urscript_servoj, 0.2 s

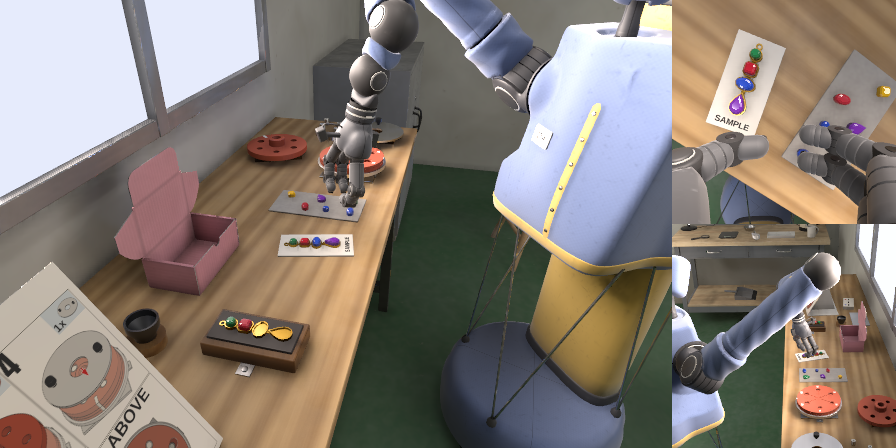R joints 137 24 -124 128 -60 15 -82, 628 -93 898, 20 -6 -98, -2 -100 6, 29, tips 0 -27 159, 15 25 160, -15 25 160. Torso joints 468. Base. Camera 912 733 1361, -27 -81 -52, -95 32 0
servoj([2.3975, 0.4226, -2.1703, 2.2347, -1.0526, 0.2696, -1.4295])
rq_move(206)
set_thumb([0.000, -0.027, 0.159])
set_index([0.015, 0.025, 0.160])
set_middle([-0.015, 0.025, 0.160])
set_torso([0.468])
set_base([0.000, 0.000, 0.0000])

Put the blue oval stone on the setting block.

servoj([2.3713, 0.4338, -2.2085, 2.2023, -1.0686, 0.4003, -1.5410])
rq_move(205)
set_base([0.000, 0.000, -0.0004])
